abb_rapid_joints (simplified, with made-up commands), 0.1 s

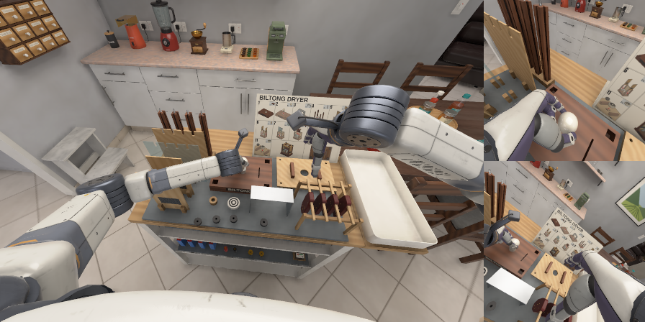R joints 72 45 -60 132 54 -103 73, 467 -141 337, 0 0 -100, 100 0 0, 96, tips 15 -12 123, 21 106 124, 4 106 125, -13 107 122, -28 104 102. L joints 51 28 -74 99 16 -80 142, 604 61 119, 39 -50 -77, -55 -80 24, 23, tips 16 -20 125, 16 -73 125, 6 -45 63, -10 -43 56, -22 -42 50. Torso joints 864. Base. Head 6 50. Camera 127 8 692, 64 7 -76, 11 -99 0
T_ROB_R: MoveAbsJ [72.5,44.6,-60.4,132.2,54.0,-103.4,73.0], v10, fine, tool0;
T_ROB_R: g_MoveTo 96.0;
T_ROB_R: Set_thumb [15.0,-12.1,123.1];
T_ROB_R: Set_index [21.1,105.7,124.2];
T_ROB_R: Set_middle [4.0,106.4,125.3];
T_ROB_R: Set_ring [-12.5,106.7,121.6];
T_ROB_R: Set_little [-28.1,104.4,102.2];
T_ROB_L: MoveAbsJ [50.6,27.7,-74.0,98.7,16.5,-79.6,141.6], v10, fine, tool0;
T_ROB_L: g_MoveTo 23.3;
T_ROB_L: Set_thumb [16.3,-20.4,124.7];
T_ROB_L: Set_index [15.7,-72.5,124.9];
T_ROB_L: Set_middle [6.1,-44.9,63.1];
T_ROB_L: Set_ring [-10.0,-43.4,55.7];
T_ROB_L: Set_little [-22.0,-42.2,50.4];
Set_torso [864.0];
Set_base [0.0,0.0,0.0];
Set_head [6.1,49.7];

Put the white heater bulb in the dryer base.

T_ROB_R: MoveAbsJ [72.5,44.5,-60.5,132.1,53.9,-103.5,73.0], v10, fine, tool0;
T_ROB_R: Set_thumb [14.9,-12.0,123.1];
T_ROB_R: Set_index [21.1,105.6,124.3];
T_ROB_R: Set_middle [3.9,106.3,125.3];
T_ROB_R: Set_ring [-12.6,106.7,121.6];
T_ROB_L: MoveAbsJ [51.4,31.3,-74.5,99.0,20.4,-70.6,132.9], v150, fine, tool0;
T_ROB_L: g_MoveTo 8.2;
T_ROB_L: Set_thumb [17.2,-35.0,122.0];
T_ROB_L: Set_index [17.1,-59.7,122.2];
T_ROB_L: Set_middle [6.1,-44.5,63.1];
T_ROB_L: Set_ring [-10.3,-42.8,56.0];
T_ROB_L: Set_little [-21.6,-42.2,50.3];
